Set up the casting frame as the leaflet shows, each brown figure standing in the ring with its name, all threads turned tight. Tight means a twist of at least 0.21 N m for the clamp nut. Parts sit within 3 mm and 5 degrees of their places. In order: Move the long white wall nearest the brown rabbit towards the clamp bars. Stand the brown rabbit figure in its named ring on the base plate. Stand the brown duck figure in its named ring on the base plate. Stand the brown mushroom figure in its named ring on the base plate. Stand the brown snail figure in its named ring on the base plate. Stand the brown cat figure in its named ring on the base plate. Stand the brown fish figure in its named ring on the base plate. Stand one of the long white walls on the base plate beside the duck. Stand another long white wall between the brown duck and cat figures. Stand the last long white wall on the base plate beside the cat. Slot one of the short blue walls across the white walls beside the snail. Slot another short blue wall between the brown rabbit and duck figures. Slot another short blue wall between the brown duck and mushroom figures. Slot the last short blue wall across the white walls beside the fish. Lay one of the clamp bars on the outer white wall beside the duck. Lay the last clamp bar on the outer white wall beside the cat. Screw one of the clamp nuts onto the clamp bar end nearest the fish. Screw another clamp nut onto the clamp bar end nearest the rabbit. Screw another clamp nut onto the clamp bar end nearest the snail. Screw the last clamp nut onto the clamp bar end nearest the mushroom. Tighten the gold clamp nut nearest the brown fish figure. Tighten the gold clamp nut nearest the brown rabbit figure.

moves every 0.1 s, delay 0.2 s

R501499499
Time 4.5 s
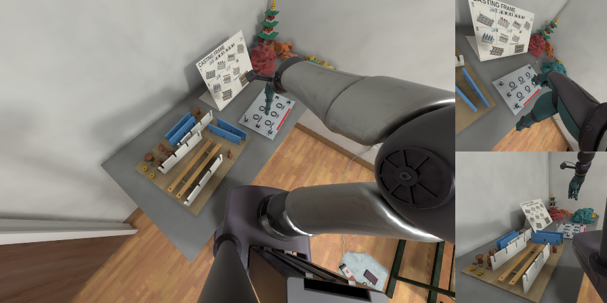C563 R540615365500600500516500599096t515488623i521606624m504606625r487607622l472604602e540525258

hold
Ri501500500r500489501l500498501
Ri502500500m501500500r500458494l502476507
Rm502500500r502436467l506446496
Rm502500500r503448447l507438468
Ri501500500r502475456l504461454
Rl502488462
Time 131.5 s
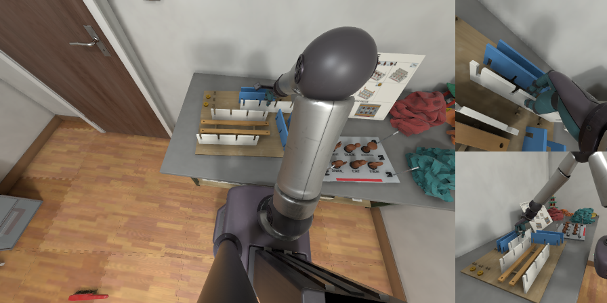C563 R552648395500600500509500600003t515537625i525555626m506556625r490540561l479540555e538537303

hold
hold
R501493499i498491497r499501499l500501499
R501485499
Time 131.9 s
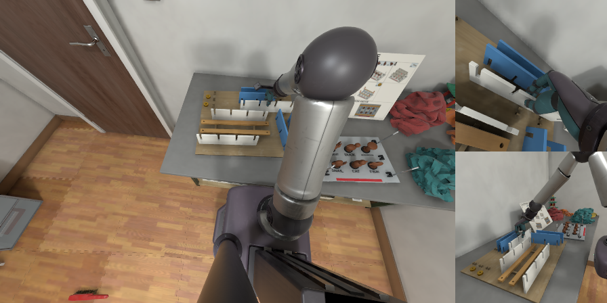C563 R552648395500600500509500600003t515537625i524555626m506556625r490541557l479540552e538537303

R503468499
R507453500501500500500r500502499l500501499
R520443501
R535442502
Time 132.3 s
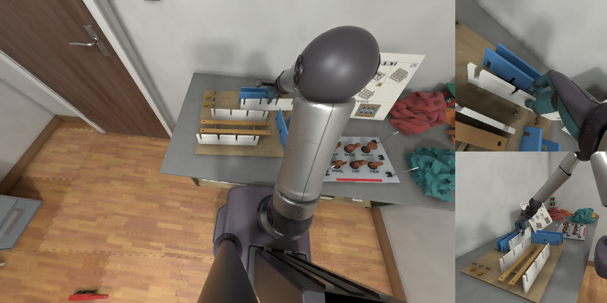C563 R553643394500600500508500600003t515537625i525555626m506556625r490541557l478541551e537536301

R555454502
R570470501e523501502
R579484497500499499500
R582493493
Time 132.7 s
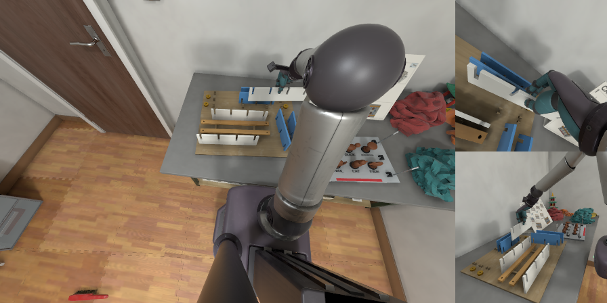C563 R564627395500600500509500600003t515537625i525555626m506556625r490543556l478542551e537533295

R582497487500499499500
R580499481500499499500
R577499475
R573499470
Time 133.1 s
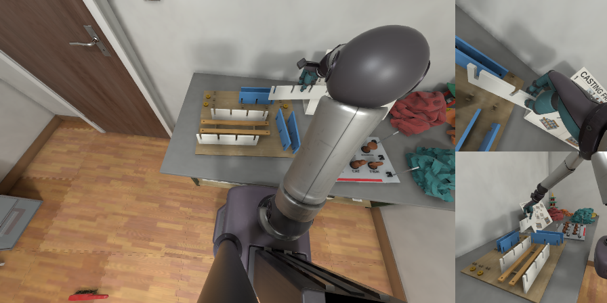C563 R589624393501600500508500600003t514537625i525555626m506556625r490543556l478542551e547534297

R570500463500499499500
R567499458e528503494
R564499451e526502491
R560500446500499499500e524501488
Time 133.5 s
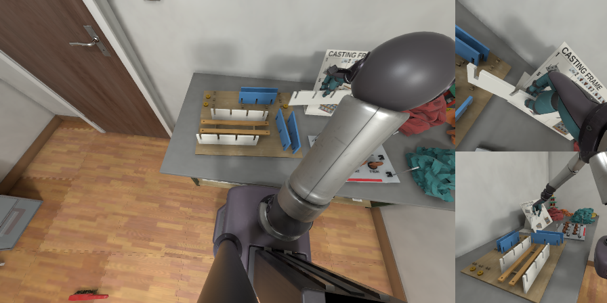C563 R612624383502600500507500600003t514537625i525555626m506556625r490543556l478542551e557536296

R557501440e523500484
R553504435500499499500e523500483
R547513433
R540524435
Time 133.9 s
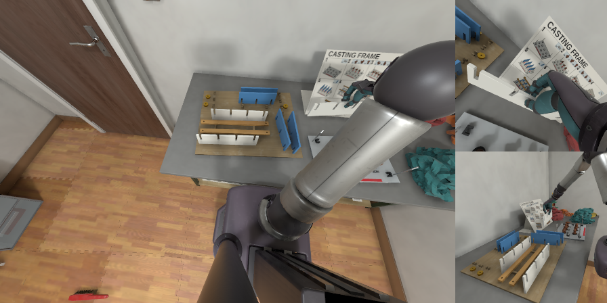C563 R631625366503600500506500600003t514537625i525555626m506556625r490543556l478542551e565536293

R530536446
R521542459
R512536475500499499500t504515495i497491496
R506526486
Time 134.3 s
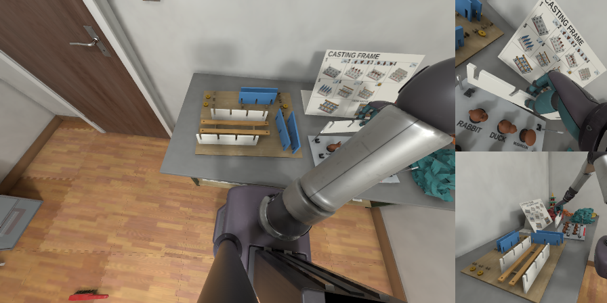C563 R643633347503600500505500600003t514537625i525555626m506556625r490543556l478542551e573537288

R501513494
hold
hold
hold
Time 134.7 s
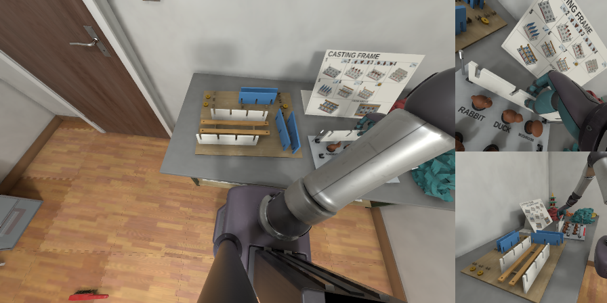C563 R645641343504600500504500600003t515537625i524555626m506556625r490543556l478542551e578540288

hold
hold
hold
R498498499
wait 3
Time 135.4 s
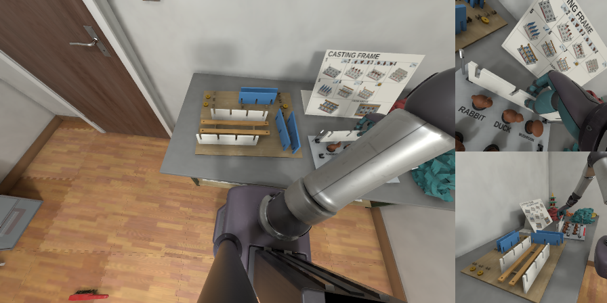C563 R645642343504600500504500600003t515537625i524555626m506556625r490543556l478542551e578540288

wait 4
R499499499501502500500
R499500500501503499500
R499500500501504499500
R498501500501504499500
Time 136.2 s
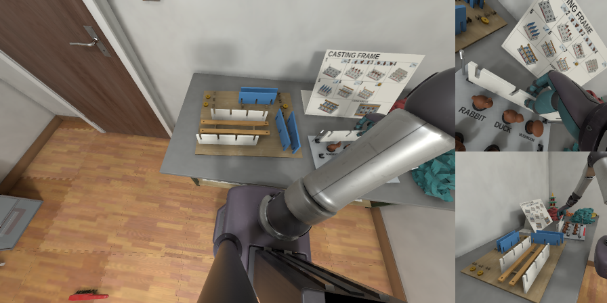C563 R645642343504600500505499600003t515537625i524555626m506556625r490543556l478542551e578540288

R499502500
R499504500
R499506499
R499507499
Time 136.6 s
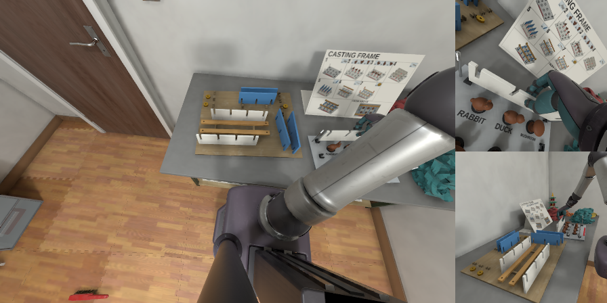C563 R645642343505600501509498600003t515537625i524555626m506556625r490543556l478542551e578539287

R497506499
R496505499
R497504499500500501500
R499504499500500502500
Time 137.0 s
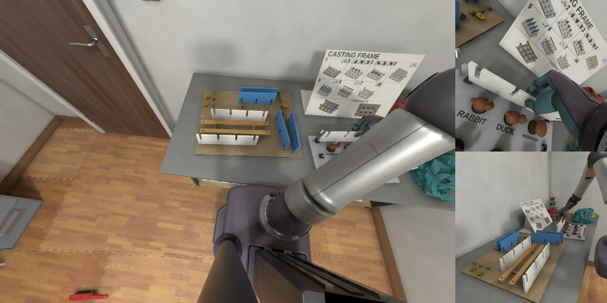C563 R644645343505600501509498600003t515537625i524555626m506556625r490543556l478542551e579540288

R501504499500500503500
R502505499500500503500
hold
hold
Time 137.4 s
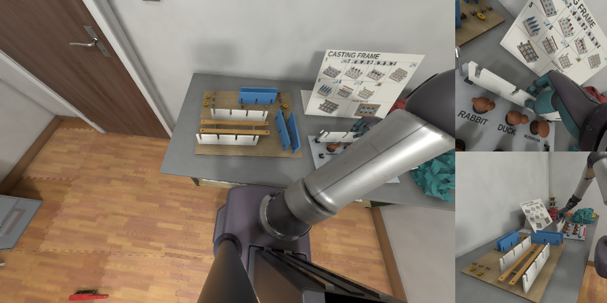C563 R644646343503600501509499600003t515537625i524555626m506556625r490543556l478542551e580540288

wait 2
Rt501508498i499495499m500497499
Rt499500500i500499500m500499500
Rt500498500i500502500m500502500
Rt500496500i500504500m500504500
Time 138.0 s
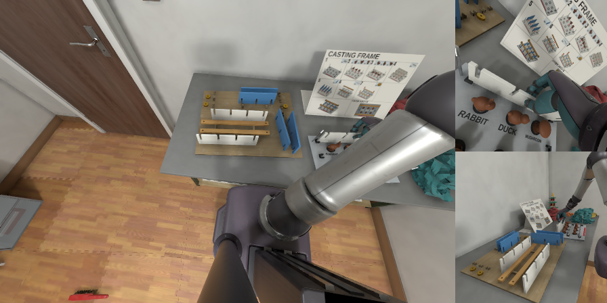C563 R645647343501600501509499600004t515537625i524555626m506556625r490543556l478542551e581541289

Rt501493499i500509499m500508499r500499502l500499501
Rm500506500r500497503l501497503
Rt500497499i500505499m500503500r500499505l501498506
Ri500501500r500499504l501499504
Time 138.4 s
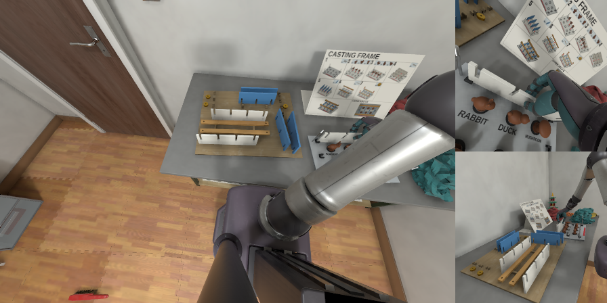C563 R645647343501600501509499600015t515531625i524561626m506562625r490542557l478542551e581541289

Rt500501500r500501505l500500503
Rr500499505l500500502
R499496499
R498491499r500500502l500500502
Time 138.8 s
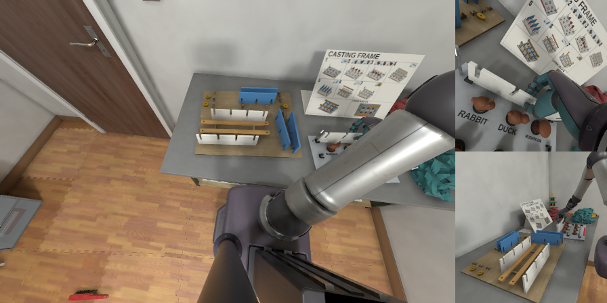C563 R645647343501600501509499600019t515530624i524564625m506563625r490541562l478540556e581541289

R493479501r500500501
R485466503
R470463507l501500501
R453469511500500501500
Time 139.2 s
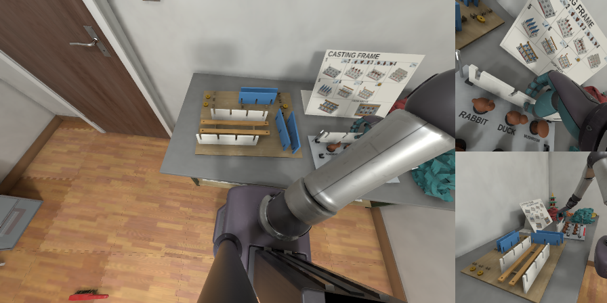C563 R644644343501600501509499600018t515530624i524563625m506563625r490541566l478540558e579540288

R437481515t500499500i500501500m500501500
R425490518
R419496520
R415498521
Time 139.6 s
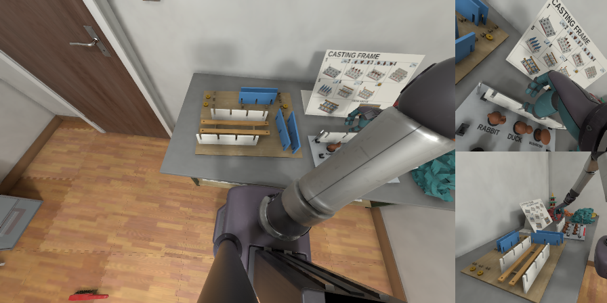C563 R630635347501600501510499600019t515530624i524564625m506564625r490540566l479540559e569534284

R414499521
R414499521
R414499521500499500500
R414499521
